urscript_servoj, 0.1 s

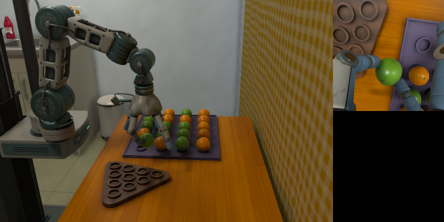R joints 53 -50 4 118 0 58 -54, 474 -149 102, -1 0 -100, 63 78 0, 43, tips 0 -32 157, 108 0 150, 0 30 157, -108 0 150. Torso joints 463. Base. Camera 650 -1096 580, -10 92 -37, 99 10 -3
servoj([0.9324, -0.8800, 0.0738, 2.0544, -0.0050, 1.0192, -0.9436])
rq_move(187)
set_thumb([0.000, -0.032, 0.157])
set_index([0.108, 0.000, 0.150])
set_middle([0.000, 0.030, 0.157])
set_ring([-0.108, 0.000, 0.150])
set_torso([0.463])
set_base([0.000, 0.000, 0.0000])

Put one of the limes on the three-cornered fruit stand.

servoj([0.9622, -0.7850, 0.1716, 1.9129, 0.0057, 1.0588, -1.0754])
rq_move(210)
set_thumb([0.000, -0.027, 0.156])
set_index([0.102, 0.000, 0.153])
set_middle([0.000, 0.021, 0.154])
set_ring([-0.102, 0.000, 0.153])
set_base([0.000, 0.000, -0.0003])
